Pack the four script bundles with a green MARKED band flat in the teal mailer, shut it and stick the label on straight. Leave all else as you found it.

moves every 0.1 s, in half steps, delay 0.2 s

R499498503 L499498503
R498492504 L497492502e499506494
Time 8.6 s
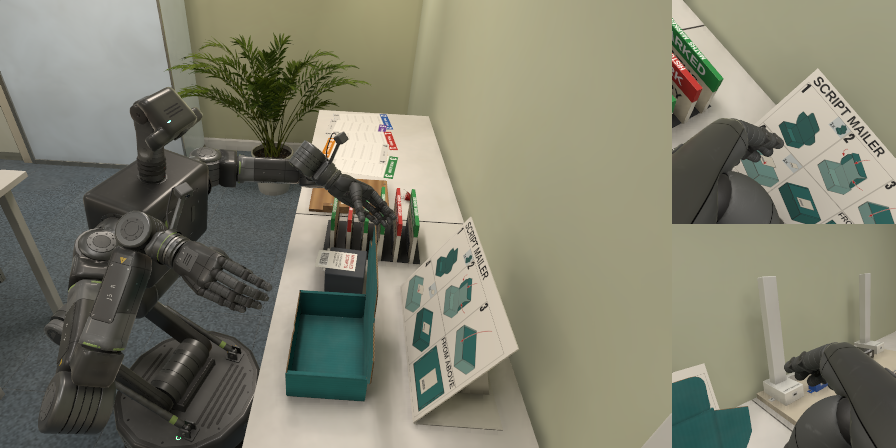C535 R469633396582557509539457419096t515488623i521606624m504606625r487607622l472604602e397671359 L531647468547538420429462440096t515512623i521394624m504394625r487393622l472396602e491664554

R495480503e508496507 L495478503499500498500e494512481
R493464504499500498500e510488513 L495462503e488508470
R495450503e510478517 L495450503e480498465
R496442505e510466517 L495442503e478488464
R498438504e513460518 L498438504e477480463
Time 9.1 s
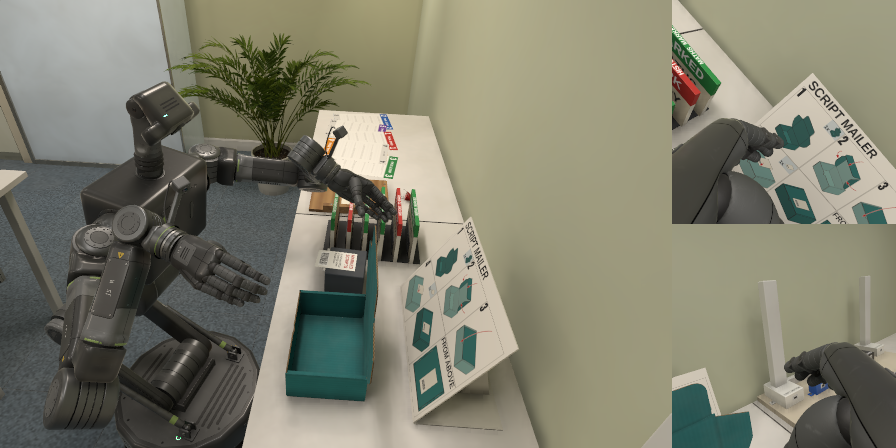C535 R468627396582556509539457419096t515488623i521606624m504606625r487607622l472604602e399668361 L530640468547538420429462441096t515512623i521394624m504394625r487393622l472396602e489665549

R499442503e509460516 L501442502e480476468
R501452502e502466515 L501452502e480474477
R499456503e496468514 L501458502e479474484
R499452503e499466514 L499454503e480472481
R499450503e501466513 L499454503e481472479
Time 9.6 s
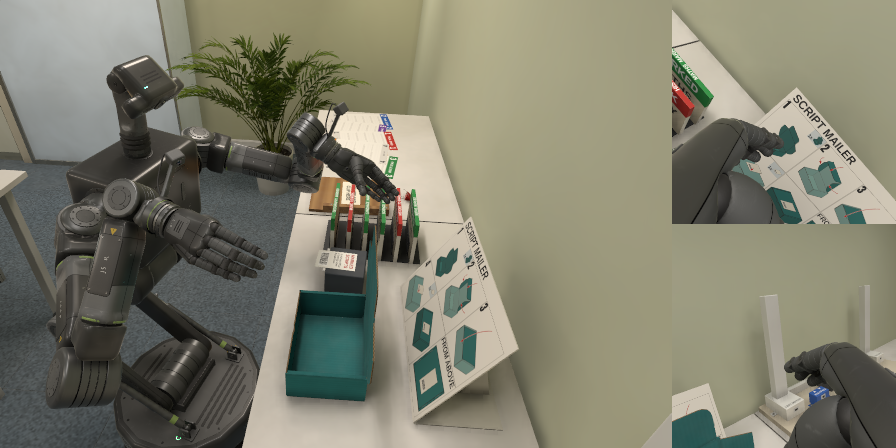C535 R468614396582556509539457419096t515488623i521606624m504606625r487607622l472604602e400659365 L530627468547538420429462441096t515512623i521394624m504394625r487393622l472396602e483659542

R501454502e501468513 L499456503e481472479
R501456502e501468513 L499456503e481472479
R499456503e503468514 L501456502e481474474
R500456504e507470517 L501458502e479476471
R501458502e508472518 L501460502e477478467
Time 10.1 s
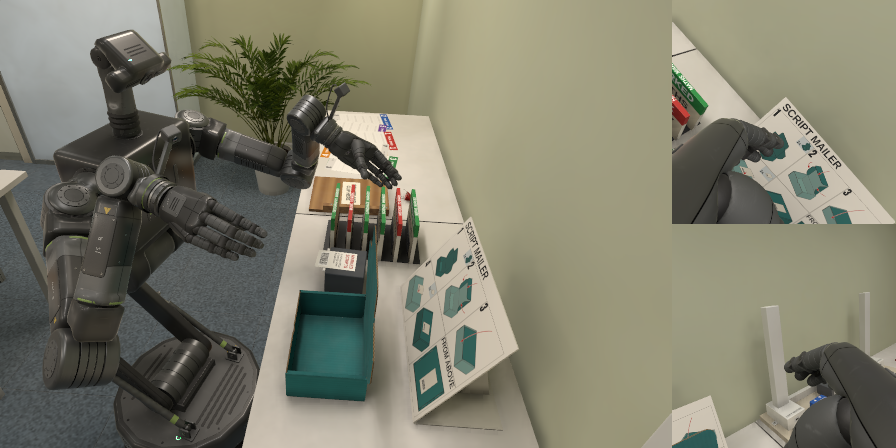C535 R468603396582556509539457419096t515488623i521606624m504606625r487607622l472604602e400650369 L530616468547538420429462441096t515512623i521394624m504394625r487393622l472396602e479652537

R501466502e504480519 L499468503e475484468
R501478502e506492519 L499480503e476496465
R499492503500500500500e509504516 L499494503e481506470
L499500503501500502500
hold
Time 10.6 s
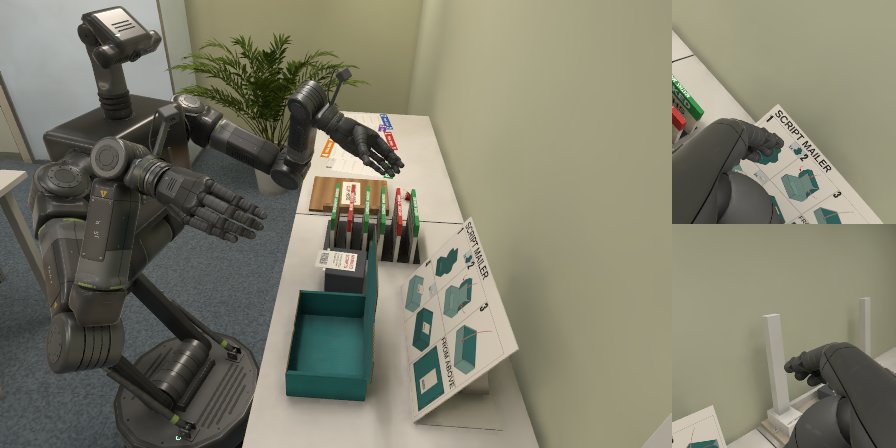C535 R469597395582557509539457419096t515488623i521606624m504606625r487607622l472604602e402647373 L531610468547538420429462441096t515512623i521394624m504394625r487393622l472396602e473649529

hold
hold
B500499499
B498494491
B494484476
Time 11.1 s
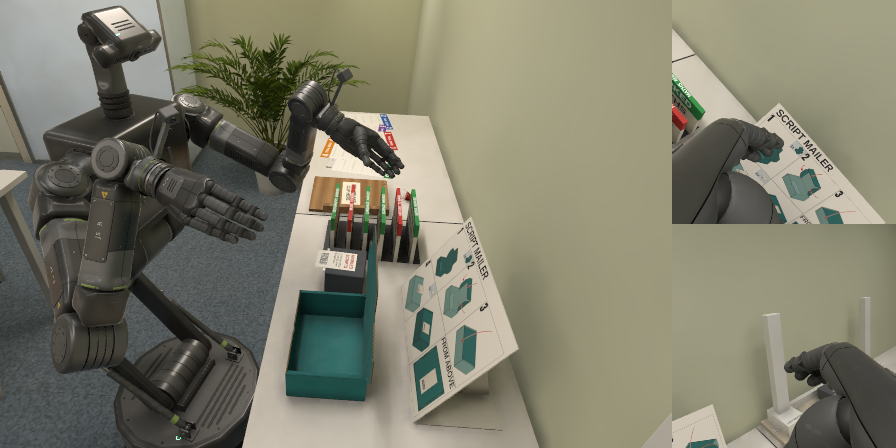C535 R469597395582557509539457419096t515488623i521606624m504606625r487607622l472604602e402647373 L531610468546539420429462441096t515512623i521394624m504394625r487393622l472396602e473649528

R495496498 B491477464
B491477465
B495486479
hold
hold
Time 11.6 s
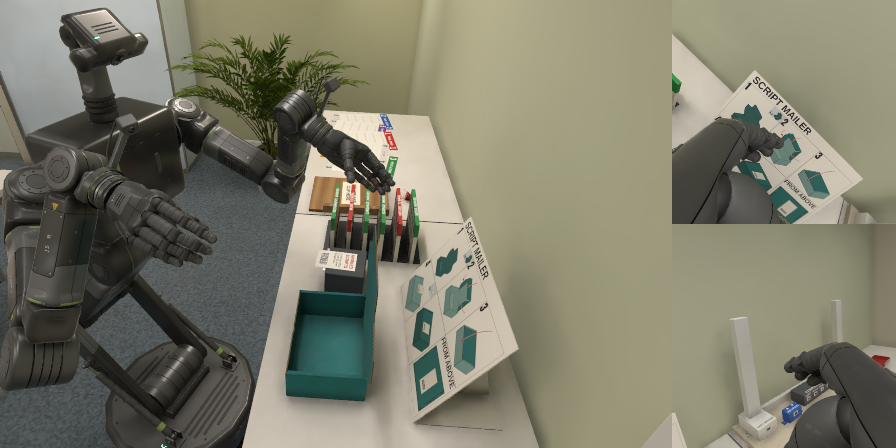C535 R450597378583556501530457415096t515488623i521606624m504606625r487607622l472604602e384647364 L519610444538539416424463448096t515512623i521394624m504394625r487393622l472396602e470649511

hold
hold
hold
hold
hold
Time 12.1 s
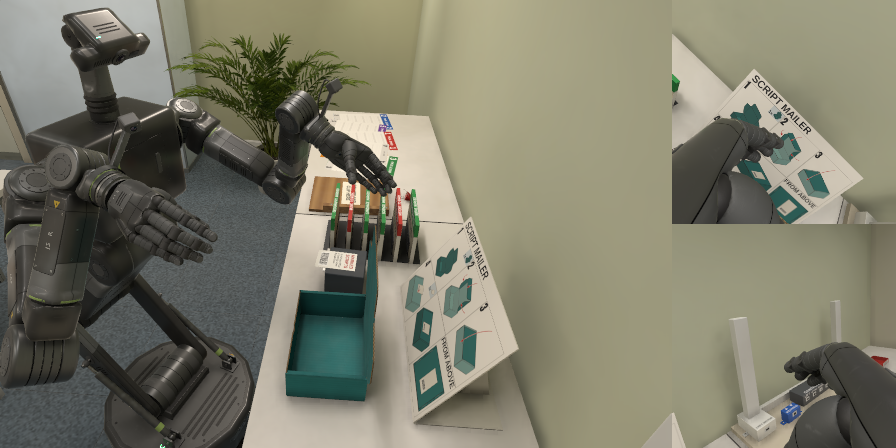C535 R454597381582557501531457415096t515488623i521606624m504606625r487607622l472604602e385647364 L522611447538539416424462448096t515512623i521394624m504394625r487393622l472396602e470649512

hold
hold
hold
L497502511502502499500t500499500i500501500m500502500r500502500l500501501
L493508520505504497500t500493501i500507501m500507500r500507500l500505503e509504532
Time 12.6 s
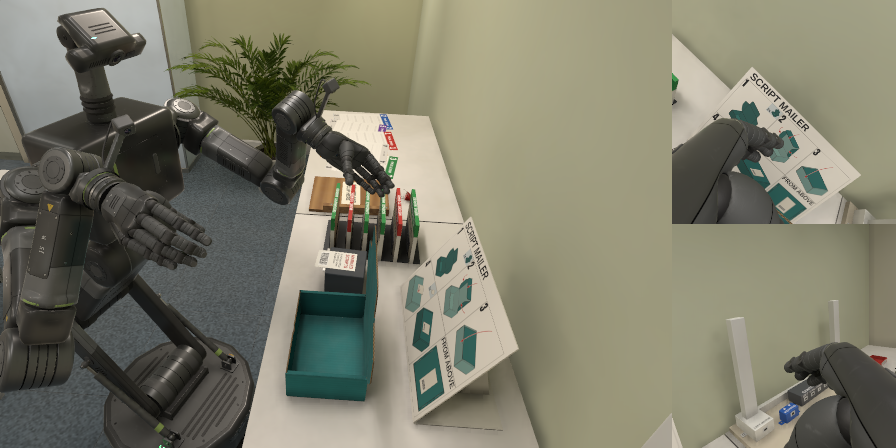C535 R453597380582557501531457415096t515488623i521606624m504606625r487607622l472604602e385647364 L522610446539539416424462447096t515512623i521394624m504394625r487393622l472396602e470649512

L493520541510508497500t500489501i500512501m500512500r500512500l500508504e517504566
L491530558514510497500t500485501i500514501m500512500r500512500l501508504e520504592
L491542578519514494500t500487500i500512500m500512500r500512500l501508503e511516604
L488550589524518493500t500488500i500511500m500512500r500512500l500508503
L487558599527520491500t500487500i500511500m500512500r500512500l500509502
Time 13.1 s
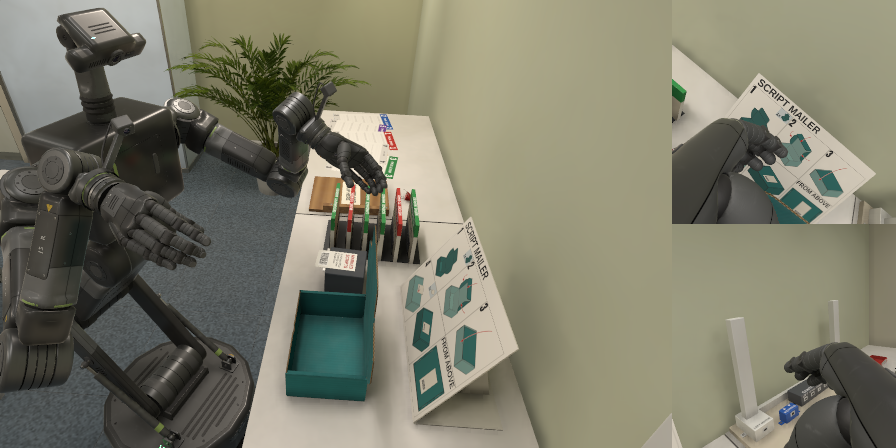C535 R453597380582557501531457415096t515488623i521606624m504606625r487607622l472604602e385647364 L520617456535545418420469449071t515496624i521411626m504409625r488409622l473406607e473651528

L485558603529522490500t500487500i500512500m500512500r500512500l500512501
L484562606529522490500t500490500i500512500m500512500r500512500l500512500
L485560603528522493500t500491500i500506500m500511500r500511500l500511500
L485562603530520492500t500498500i500506500m500505500r500505500l500505500e453516625
L485560603529520490500t500497500m500503500r500503500l500505500
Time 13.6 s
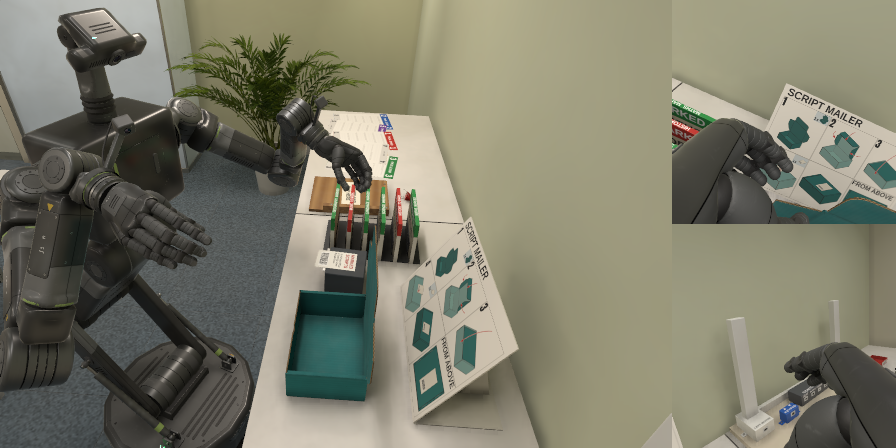C535 R453597380582557501531457415096t515488623i521606624m504606625r487607622l472604602e385647364 L517633481524562425410486459035t515479625i521429626m504429625r488428622l472424609e466660556

L484562606529520490500l500504500
L485560603529522490500t501489498i500506499m500504499e423504612
L485562603529522490500t500498500i500501500m500501500e416500603
L484562601530520492500i500499500
L484562601528520493500
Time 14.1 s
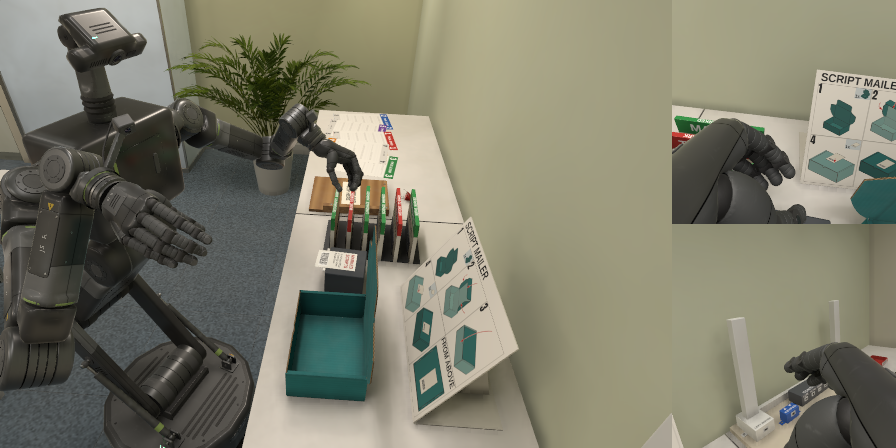C535 R453597381582557501531457415096t515488623i521606624m504606625r487607622l472604602e385647364 L513649507518577439403502475022t516471624i521435625m504433625r488431622l472430609e449661584

L485562600527520491500
L486562597527520491500
L485558591527518491500
L487552579524516493500
L488542564520514495500
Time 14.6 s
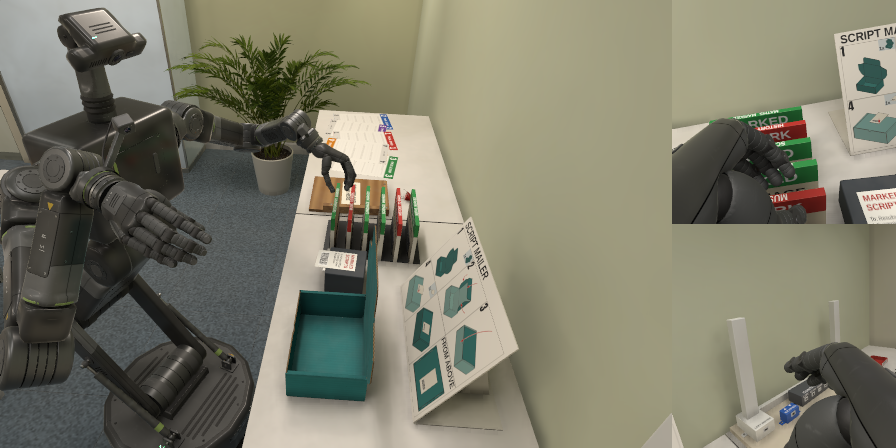C535 R453597381583556501531457415096t515488623i521606624m504606625r487607622l472604602e385647364 L509664532515588456401513493027t515474624i521433625m504432625r488431622l472430609e427658603

L492530546514510497500
L494520531511506499500
L499510514506502499500
hold
hold
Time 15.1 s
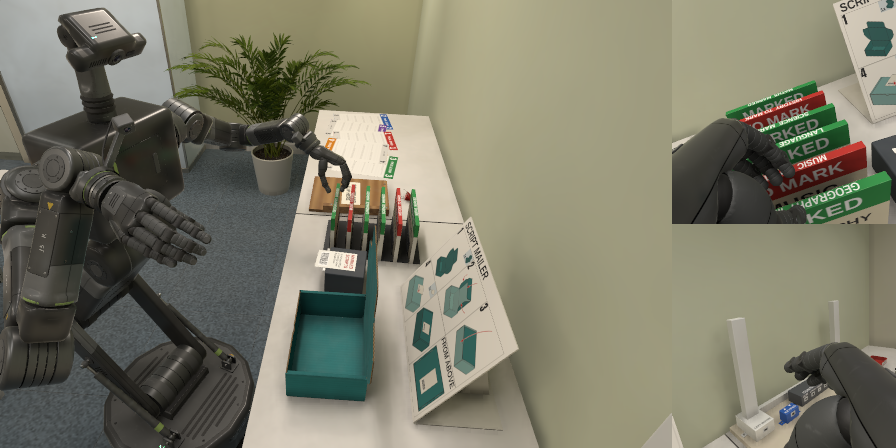C535 R453597381582557501531457415096t515488623i521606624m504606625r487607622l472604602e385647364 L507671543514592465401516503027t515474624i521433625m504432625r488431622l472430609e417660605

L499498498
hold
L499506498
L501518497
L501534497500502500500
L501548497
L499552498t500499500i500501500r500504500l500504500
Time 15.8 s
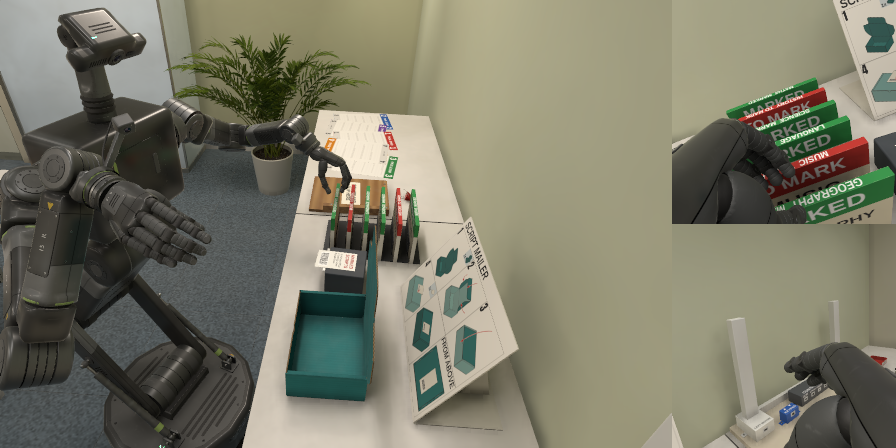C535 R453597381582557501531457415096t515488623i521606624m504606625r487607622l472604602e385647364 L507674543515593465401517503027t515474624i521433625m504432625r488431622l472430609e416661605

L499544498t500493498i500504499m500502499
L499528498t500498500i500502500m500502500r500502500l500502500
Lt500496500i500502500m500501500r500501500l500501500
Lt501489497i500506498m500503499
Lt500499500i500501500m500501500
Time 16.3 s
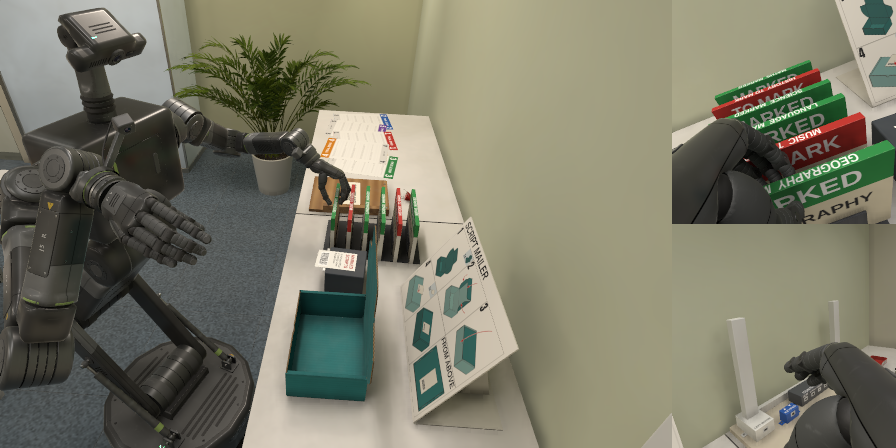C535 R453597381582557501531457415096t515488623i521606624m504606625r487607622l472604602e385647364 L507684543514592465401517503021t515471624i521435625m504434625r488435622l472433609e413665603

Lt500496499i500503500m500502500r500505500l500505500
Lt501490497i500506499m500504499
Lt502481493i499511496m500506498r500505500l500504500
Lm500505498r500504499
Lt501484494i499510497m500504499r500505498l501503499
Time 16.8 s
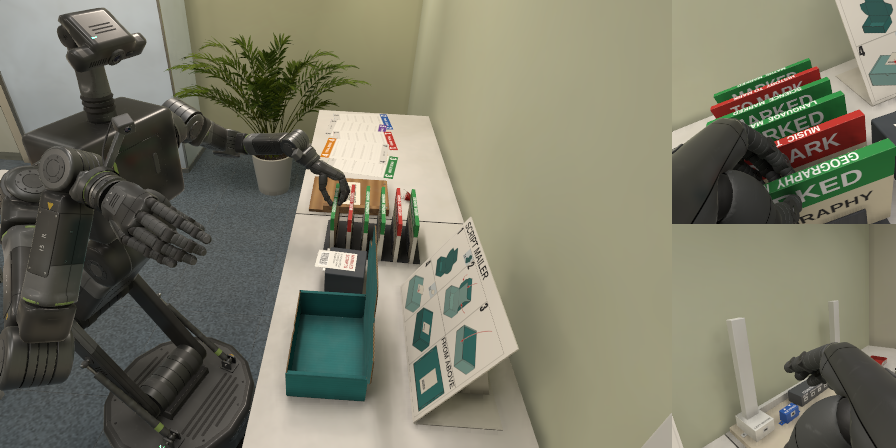C535 R453597381582557501531457415096t515488623i521606624m504606625r487607622l472604602e385647364 L507684543514593465401517503009t516463622i521440625m504438624r488439622l472437610e413665603

Ll501503499
Lt502484494i500511497m500504499
Lt502482493i500511496m500504499l500501500
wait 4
L498498497
hold
hold
hold
